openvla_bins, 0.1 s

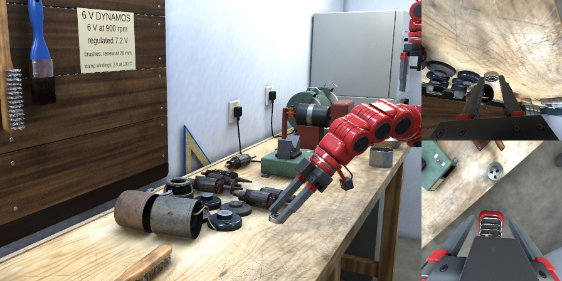R 652 -170 1421, 0 98 21, 97 -6 24, 80. L 154 164 1010, -66 75 9, 25 34 -91, 33. Camera 433, 0 -98 -21

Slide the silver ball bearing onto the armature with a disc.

128 128 128 128 128 128 255 118 114 136 147 120 139 0
